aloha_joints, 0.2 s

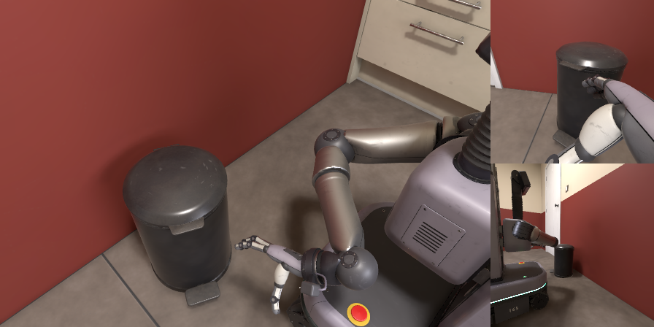R joints 70 -22 79 114 13 111 -26, 241 291 359, 24 68 -69, 96 -27 8, 81, tips 13 -31 89, 18 110 90, 3 110 91, -11 111 88. Torso joints 168. Camera 34 511 1021, 49 -47 -74, -70 -72 0
[1.230, -0.388, 1.372, 1.998, 0.227, 1.931, -0.456, 1.00, 0.013, -0.031, 0.089, 0.018, 0.110, 0.090, 0.003, 0.110, 0.091, -0.011, 0.111, 0.088, 0.168]

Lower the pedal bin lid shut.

done
